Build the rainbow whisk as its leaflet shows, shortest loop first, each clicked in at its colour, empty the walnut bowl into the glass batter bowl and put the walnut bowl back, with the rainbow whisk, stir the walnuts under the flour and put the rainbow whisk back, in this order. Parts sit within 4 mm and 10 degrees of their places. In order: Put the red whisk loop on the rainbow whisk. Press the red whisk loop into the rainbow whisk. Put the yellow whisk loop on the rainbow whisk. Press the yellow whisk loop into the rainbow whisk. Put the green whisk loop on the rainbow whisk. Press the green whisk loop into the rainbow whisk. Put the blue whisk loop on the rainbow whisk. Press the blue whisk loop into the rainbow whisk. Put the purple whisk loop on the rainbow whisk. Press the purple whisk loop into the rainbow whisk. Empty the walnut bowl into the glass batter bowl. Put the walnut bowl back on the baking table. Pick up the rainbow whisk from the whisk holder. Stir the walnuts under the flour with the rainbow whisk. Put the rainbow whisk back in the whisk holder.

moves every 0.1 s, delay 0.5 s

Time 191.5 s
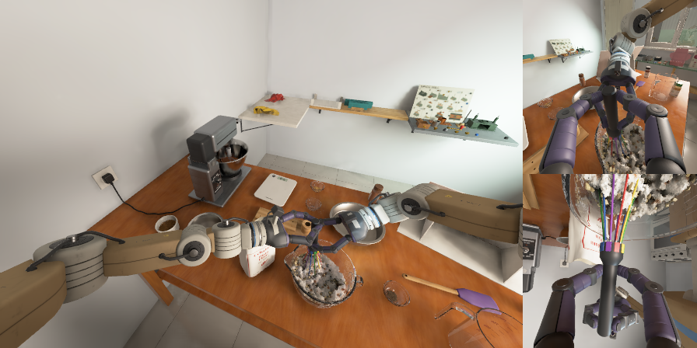C538 R541627333413548488514500401014t500484645i500515646e608559287 L537608333594516530530498405015t500516645i500484646e417583290 E501538

R486504462 L480505464
R473503469i500460472 L468504472
R464501480 L461502484e464501495
R460499496 L459500500e464493500
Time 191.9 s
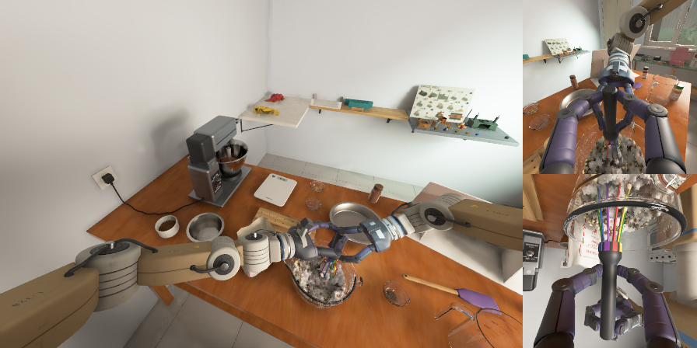C538 R554631325413548489514501401014t500484645i500515646e614559282 L551611324594516529530499405015t500516645i500485646e431586289 E501538

R460497510 L462498514e469488503
R467496524 L472496527e481486507
R476494531 L482494532e491485510
R486495523 L491495522
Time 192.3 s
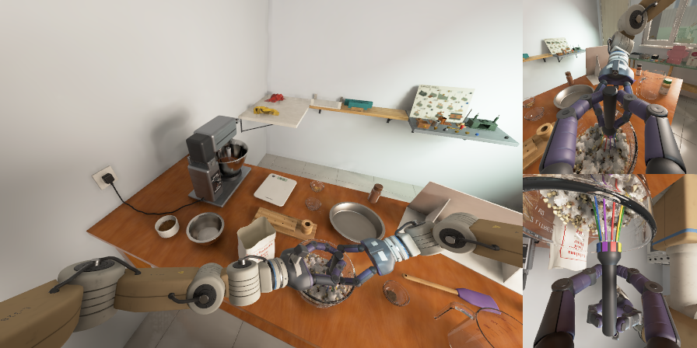C538 R547633313414549490513502401014t500484645i500514645e622560274 L543614311594516530531499405015t500516645i500485646e423592284 E501538

R492496511
R495497502 L500498499
hold
hold
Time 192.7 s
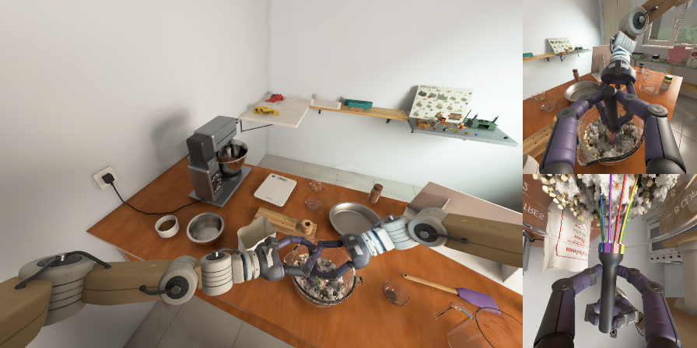C538 R535633319414549488514500401013t500485645i500515645e616563280 L530613318594516530531499405015t500516645i500484646e411588284 E501538

hold
hold
L499498498
hold
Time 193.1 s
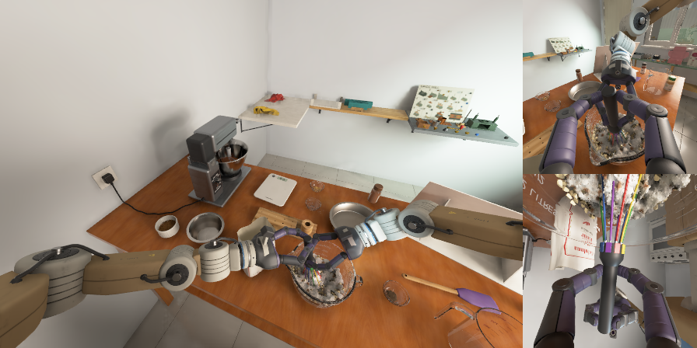C538 R533632322414549488514500401014t500485645i500515645e612563284 L528613322594516530531498405015t500515645i500484646e410586286 E501538

hold
hold
hold
hold
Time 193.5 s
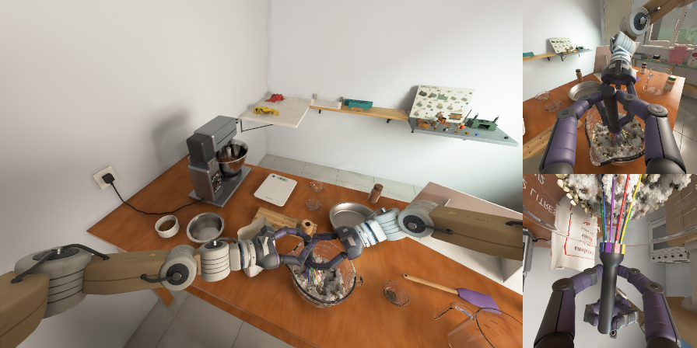C538 R533632323414549488513500401014t500485645i500515645e612563284 L528613323594516530531498405015t500515645i500484646e410586286 E501538

hold
hold
hold
hold
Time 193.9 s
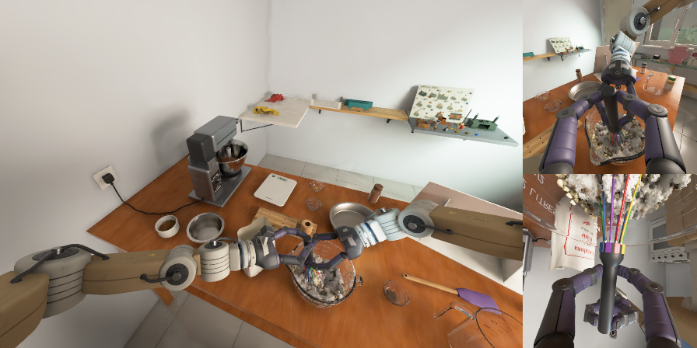C538 R533632323414549488513500401014t500485645i500515645e612563284 L528613322594516530531498405015t500515645i500484646e410586286 E501538

hold
hold
hold
hold
